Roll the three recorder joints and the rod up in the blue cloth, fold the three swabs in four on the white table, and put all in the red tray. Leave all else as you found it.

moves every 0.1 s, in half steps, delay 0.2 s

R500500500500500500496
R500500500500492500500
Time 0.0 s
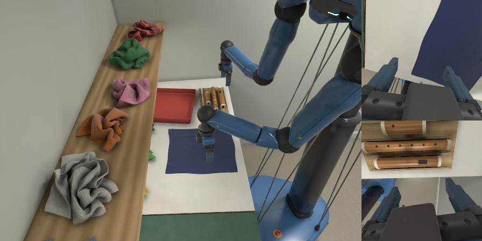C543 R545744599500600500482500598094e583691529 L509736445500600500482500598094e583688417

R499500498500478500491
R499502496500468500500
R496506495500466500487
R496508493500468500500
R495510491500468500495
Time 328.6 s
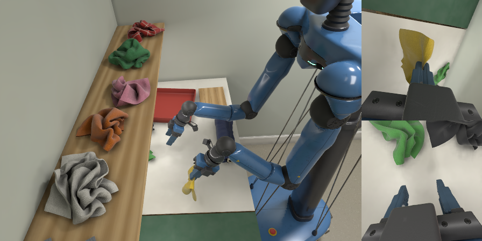C543 R458757488448585494489501599060e565728508 L491737412442582499418442499003e590735409

hold
hold
hold
hold
hold
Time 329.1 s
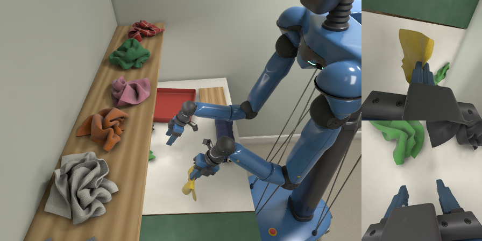C543 R458757488448585494489501599060e565728508 L491737412442582499418442499003e590735409

L499512498501498502500
L501526496500498506500
L503534495500500506500
L503538495500500506500
L507536496500500508500
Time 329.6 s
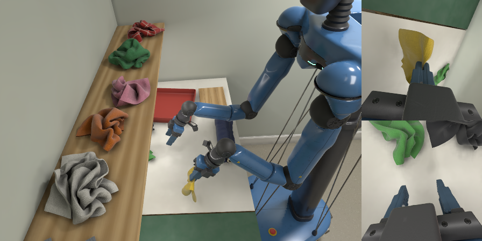C543 R458757488448585494489501599060e565728508 L491740412441581499419441498003e593735408

L512530499501500510500
L521526500499500511500
L530524502498500509500
L534524501500500508500
L534524501501500510500
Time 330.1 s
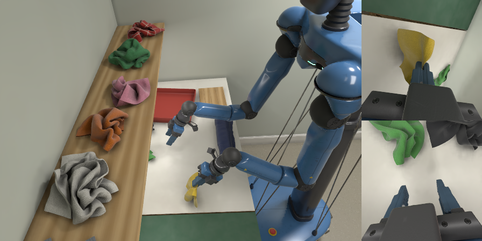C543 R458757488448585494489501599060e565728508 L494749411435576499424435498003e605736408

L534526502500500508500
L534526502499500504500
L536526502499500504500
L538526501499500504500
L539526499499500504500
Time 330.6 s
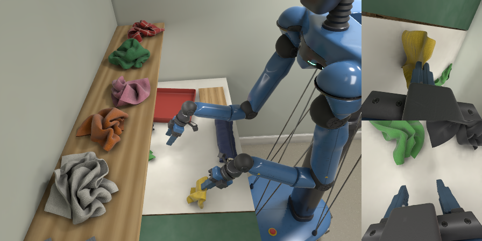C543 R458757488448585494489501599060e565728508 L503756411430571499429430498003e621734406

L539524499502500506500
L538524501502500506500
L534522502
L532520501
L532520501
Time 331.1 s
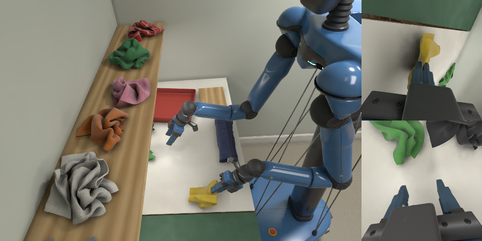C543 R458757488448585494489501599060e565728508 L514763411426567499433426498003e636730405

L534520501
L534518501
L529516500
L525514501
L519510501
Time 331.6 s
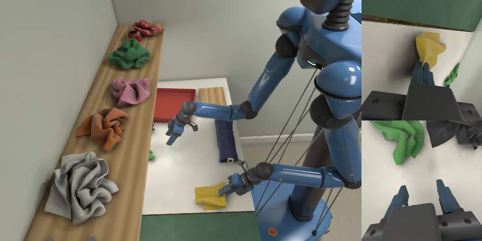C543 R458757488448585494489501599060e565728508 L523769412426567499433426498003e645726402

L513506500
hold
hold
L500500500
hold
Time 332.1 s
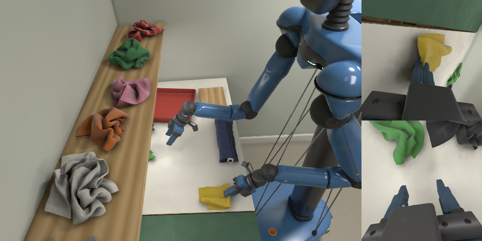C543 R458757488448585494489501599060e565728508 L527771412426567499433426498003e649723401

R502500499501500502497 L498498501
R506496500498494507500 L492488500
R515490500496486514500 L484476501499500498500
R527486500496482516500 L471460502
R535482500496482516494 L461446503499500498500
R544478500494482516500 L459442504501500496500
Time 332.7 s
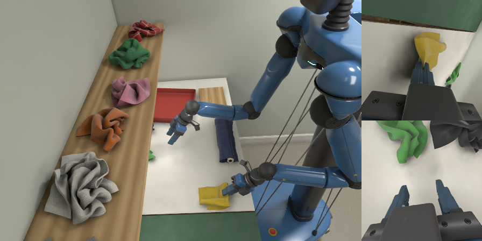C543 R461756488442581489482501598057e569730509 L525768412427568499432427499003e648725401

R550476500494482516497 L460442506501502496500
R554476499496482516500 L463442509500510500500
R554476499496482516497 L465444510501516502500
R553482497494482514500 L465442515501520502500
R551486495494482514500 L463440521501520502500
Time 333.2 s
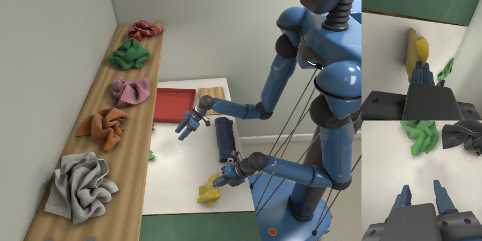C543 R474749487434571475465501594045e586735513 L514752414428569503431428502003e634731404

R550490494492482515500 L460438526501520502500
R549494490489480514500 L460436528500522500500
R553494482489480514500 L463436530500522500500
R556494477489480514497 L465440531501520502500
R559494474489480514500 L467444530501520502500
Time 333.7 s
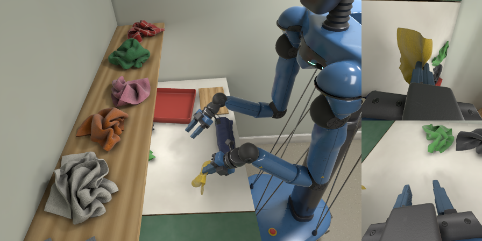C543 R488746485431559458449502586045e603736516 L503735420429568517433427515003e616735407

R560494472489480512500 L471448527501520502500
R557496468489480512500 L474456524501520502500
R552498470489480514500 L479464521501522502500
R546498472489478514500 L486474515501522502500
R539496476489478512500 L490484509501518502500
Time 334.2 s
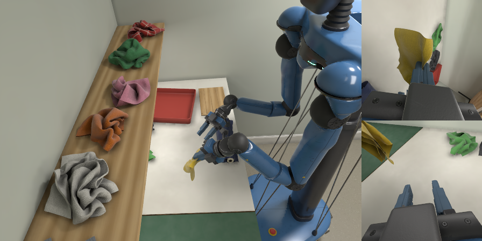C543 R505745478434545440433502574042e620734516 L495721428433567531439426528003e595736408

R527498484489480512500 L495492504500510500500
R516500489489482512497 L498498501500504500500
R509500495494488508497 L500500500
R504498499499496502497
R500498500
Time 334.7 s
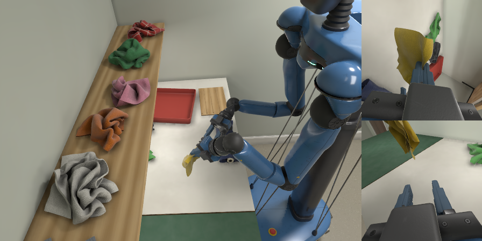C543 R512745473442531425421500561042e626733515 L493718430436567539443425534003e588735408

hold
hold
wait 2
R500500500 B497502500
B488506500
B476512500
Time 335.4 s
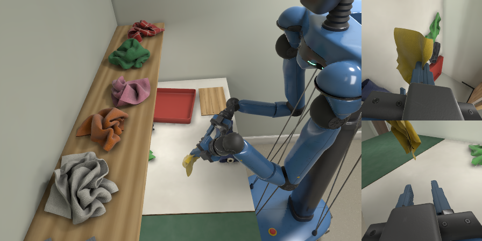C543 R513744473443531424420500560039e626733515 L493718430436567538443425534003e588735408

B465518500
B458522500
B455523500
B456522500
B462520500
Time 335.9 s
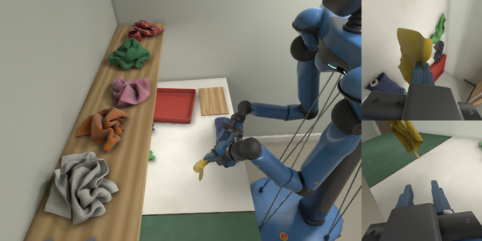C543 R530744464443531424420500560039e640733508 L510718421436567538443425534003e602735400

B470516500
B481510500
hold
hold
hold
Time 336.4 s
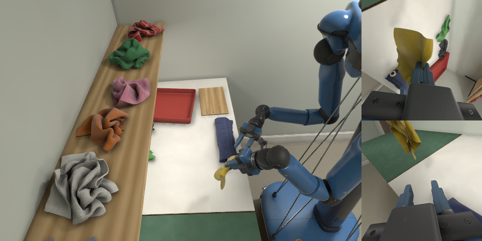C543 R548744455442531424420500560039e660733498 L528717412436566539443425534003e622735391

hold
hold
hold
hold
hold
